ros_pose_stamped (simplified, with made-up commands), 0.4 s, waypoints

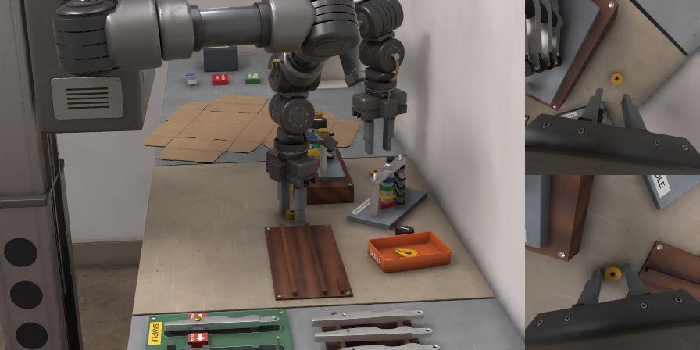R 401 -3 15, 0 0 -100, 54 -84 0, 40. L 605 180 80, 0 0 -100, 92 39 0, 35. Base. Camera 269 -1597 730, 4 93 -37, 100 -5 -2
right_pose: {position: {x: 0.4007, y: -0.0030, z: 0.0151}, orientation: {x: 0.959, y: 0.283, z: 0.000, w: 0.002}}
right_gripper: {position: 0.0398}
left_pose: {position: {x: 0.6047, y: 0.1804, z: 0.0796}, orientation: {x: -0.550, y: -0.835, z: 0.001, w: 0.000}}
left_gripper: {position: 0.0349}
base: {forward: 0.0000, left: 0.0000, turn_left: 0.000}

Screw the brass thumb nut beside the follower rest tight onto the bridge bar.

right_pose: {position: {x: 0.4008, y: -0.0033, z: 0.0162}, orientation: {x: 0.960, y: 0.281, z: 0.000, w: 0.001}}
left_pose: {position: {x: 0.6047, y: 0.1977, z: 0.0357}, orientation: {x: -0.500, y: -0.866, z: 0.000, w: 0.001}}
base: {forward: -0.0001, left: 0.0000, turn_left: 0.000}
